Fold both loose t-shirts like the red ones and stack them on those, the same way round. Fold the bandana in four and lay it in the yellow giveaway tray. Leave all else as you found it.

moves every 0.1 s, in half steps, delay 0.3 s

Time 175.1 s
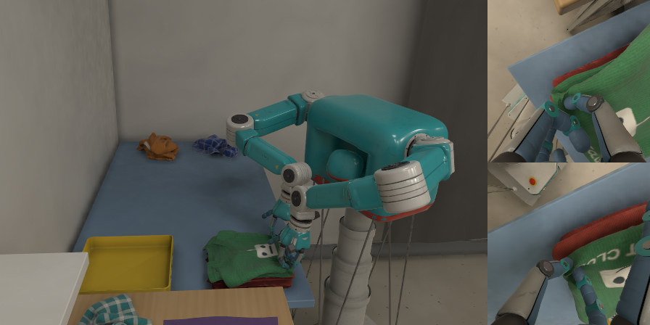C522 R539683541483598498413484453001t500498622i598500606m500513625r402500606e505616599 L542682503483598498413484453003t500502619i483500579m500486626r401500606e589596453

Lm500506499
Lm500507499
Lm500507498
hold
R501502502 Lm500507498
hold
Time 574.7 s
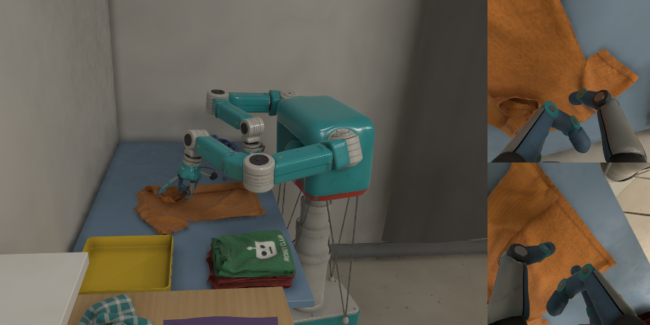C522 R516676628500600500523500403031t500469623i483500579m500513623r402500606e480616691 L458676593480598497549507413033t500509620i483500579m500464623r402500606e521630545

R499496513500506500500 L490496525498506501500 B502522515
R497498514500506500500 L491498527500506500500 B502522514
R497498510500506500500 L491496521500506500500 B502523511
R500498511501506502500 L493496522501506502500 B503523510
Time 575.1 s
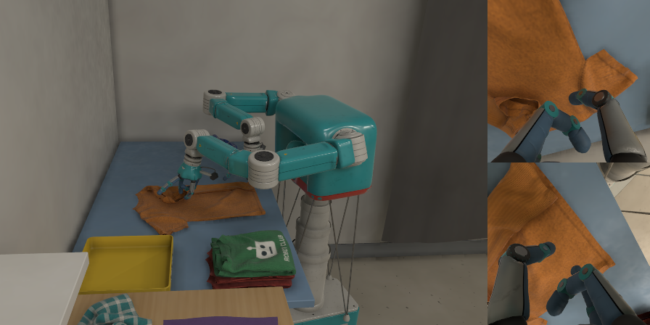C522 R516676628500600500523499403031t500469623i483500579m500513623r402500606e477616689 L459676593480598497549507413033t500509620i483500579m500464623r402500606e524628548

R501496508 L497496514 B503524510
R500496504500502500500 L497498508500502500500 B504524504
R500498506500504500500 L497496514500504500500
R500498506 L496496512
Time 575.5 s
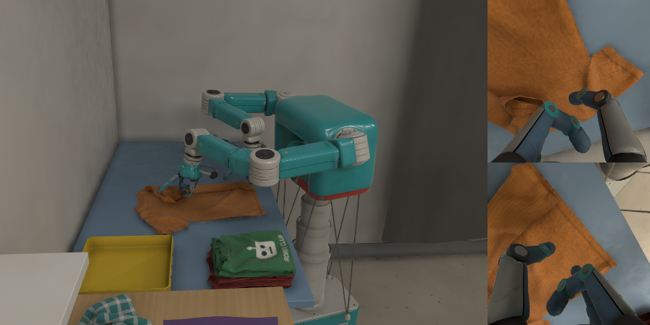C522 R516676629500600500522500402031t500469623i483500579m500513623r402500606e475616688 L459676595479598497548507412033t500509620i483500579m500464623r402500606e526628551

R500498504500502500500 L497496510500502500500
R500496504 L497498510
hold
R503498501
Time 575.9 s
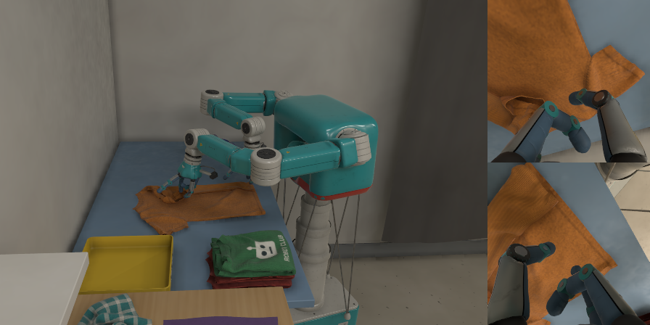C522 R516676630500600500521500402031t500469623i483500579m500513623r402500606e475616689 L458676596479598497547507412033t500509620i483500579m500464623r402500606e526628553

hold
L504496499
R502498499
L501498497
